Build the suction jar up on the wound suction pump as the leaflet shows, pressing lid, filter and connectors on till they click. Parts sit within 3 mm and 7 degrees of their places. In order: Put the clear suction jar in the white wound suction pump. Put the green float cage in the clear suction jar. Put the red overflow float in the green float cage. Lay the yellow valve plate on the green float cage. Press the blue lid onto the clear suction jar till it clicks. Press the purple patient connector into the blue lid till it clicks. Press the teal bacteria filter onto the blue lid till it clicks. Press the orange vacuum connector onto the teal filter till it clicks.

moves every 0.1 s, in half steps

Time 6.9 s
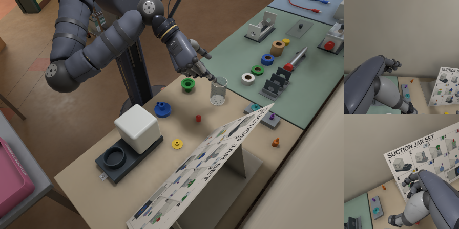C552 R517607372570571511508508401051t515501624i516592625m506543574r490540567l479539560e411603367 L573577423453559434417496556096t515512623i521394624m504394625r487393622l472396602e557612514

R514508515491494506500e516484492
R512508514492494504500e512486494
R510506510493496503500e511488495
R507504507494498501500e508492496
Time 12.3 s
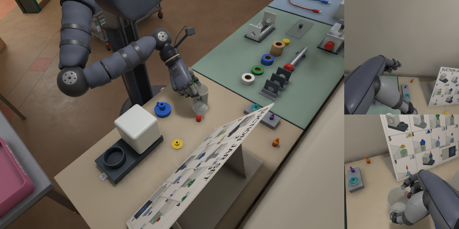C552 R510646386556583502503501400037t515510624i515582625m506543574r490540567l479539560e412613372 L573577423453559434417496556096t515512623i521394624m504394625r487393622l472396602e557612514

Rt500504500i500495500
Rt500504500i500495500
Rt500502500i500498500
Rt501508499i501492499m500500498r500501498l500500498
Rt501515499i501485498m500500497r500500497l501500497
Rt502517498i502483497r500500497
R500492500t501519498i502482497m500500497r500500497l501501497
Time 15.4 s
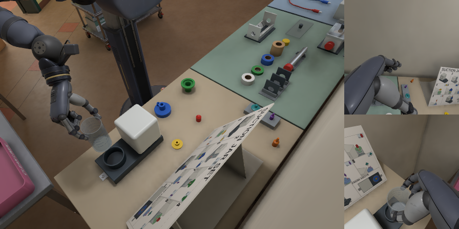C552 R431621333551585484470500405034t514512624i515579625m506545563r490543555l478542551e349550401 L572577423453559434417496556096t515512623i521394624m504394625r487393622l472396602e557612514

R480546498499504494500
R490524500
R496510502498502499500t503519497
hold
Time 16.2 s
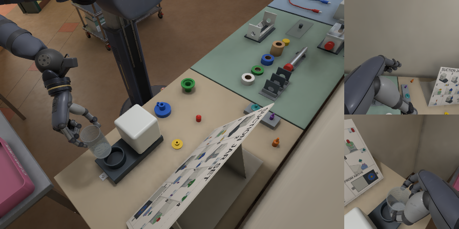C552 R429628332553583482468500405034t516512624i515579625m506545563r490543555l478542551e349553400 L572577423453559434417496556096t515512623i521394624m504394625r487393622l472396602e557612514

R535500488491500496500t500518498
R539502486489500495500
R530510489491500496500
R515518496
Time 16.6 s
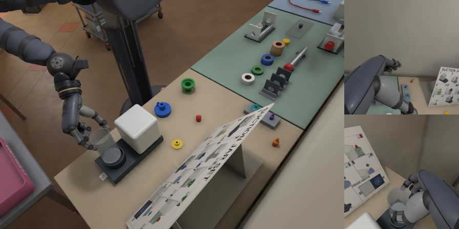C552 R436629330556580477468495405034t515512624i515579625m506545563r490543555l478542551e352558395 L573577423453559434417496556096t515512623i521394624m504394625r487393622l472396602e557612514

R506520499
R500520500
R500526500
R499532502
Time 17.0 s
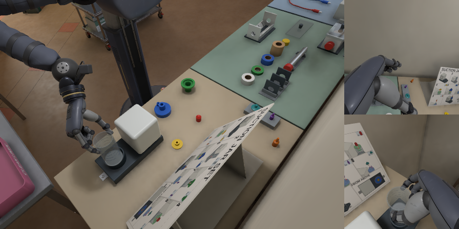C552 R437633329556579476468494406034t516512624i515578625m506545563r490543555l478542551e353560393 L572577423453559434417496556096t515512623i521394624m504394625r487393622l472396602e557612514

R500538500
R502540497502500501500
R504532495
hold
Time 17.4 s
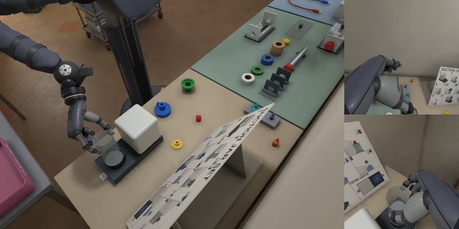C552 R436635330556579474468492406035t519510624i516577625m506545562r490543555l478542551e353561392 L572576424453558434417496556096t515512623i521394624m504394625r487393622l472396602e557612514

hold
hold
R508516496
R507506497
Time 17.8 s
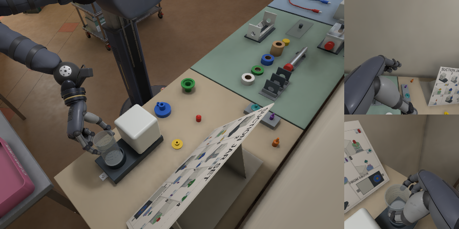C552 R436636330557579475468493406035t520511624i516577625m507545562r490543555l478542551e353561392 L572577423453559434417496556096t515512623i521394624m504394625r487393622l472396602e557613514

R505496496
R504486498
R502478501
R499472502t501520498
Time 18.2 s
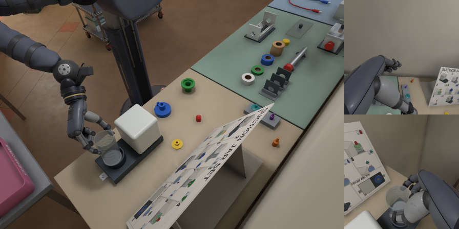C552 R437633329556579476468494405035t516511624i515577625m506545563r490543555l478542551e353560393 L573577422453559434417496556096t515512623i521394624m504394625r487393622l472396602e557612514

R499472502
R500478500
hold
hold
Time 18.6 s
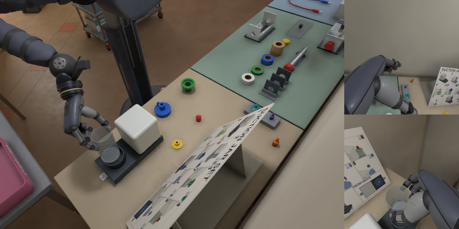C552 R437629330556579476468494405035t517511625i515577625m506545563r490543555l478542551e352559394 L573577423453559434417496556096t515512623i521394624m504394625r487393622l472396602e557612514

Rt502520497i501483497
R499498502
hold
R497500500506500499500
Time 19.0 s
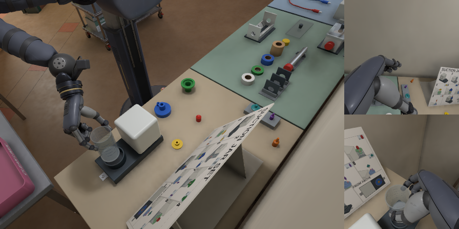C552 R437629330556579476468494405035t519511625i514577625m506545563r490543555l478542551e352559395 L572577423453559434417496556096t515512623i521394624m504394625r487393622l472396602e557612514

R498502499512500497500
R497506498513498495500
R496512499513498495500
R497520500
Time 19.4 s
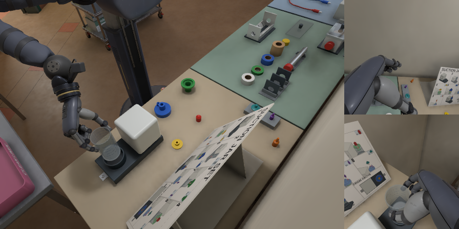C552 R436630330558580484469503405035t519511625i514577625m506545563r490543555l478542551e352557395 L572577423453559434417496556096t515512623i521394624m504394625r487393622l472396602e557612514

R499526502
R502526501
R500522500
R500526500
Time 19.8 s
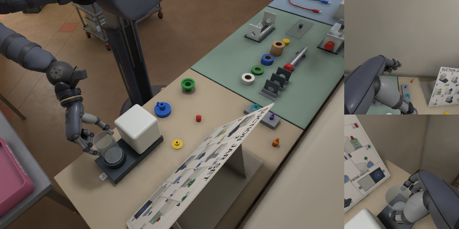C552 R436635330559579484469505405035t519511625i514578625m506545563r490543555l478542551e353559393 L573577423453559434417496556096t515512623i521394624m504394625r487393622l472396602e557612514

R499530502
R499526502
R502518501
R502510501
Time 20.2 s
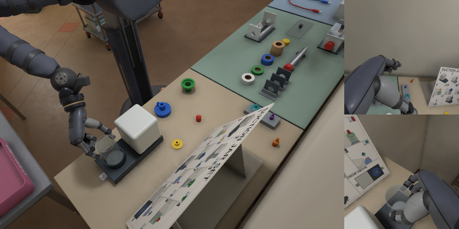C552 R436641330559579484469504405035t519511625i514578625m506545563r490543555l478542551e354561391 L572577422453559434417496556096t515512623i521394624m504394625r487393622l472396602e557612514

R499504502
hold
hold
Rt500514499i502487499
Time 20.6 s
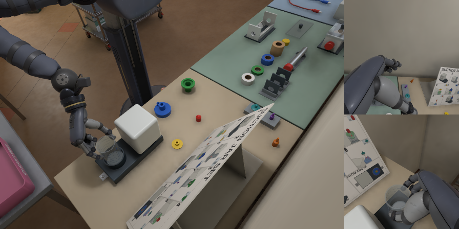C552 R436641330559579484469504405035t519511625i514578625m506545563r490543555l478542551e354561391 L572577423453559434417496556096t515512623i521394624m504394625r487393622l472396602e557612514

Rt500505500i501496500
Rt500499500i500501500
Rt500498500i499502500
Rt500497500i499503500
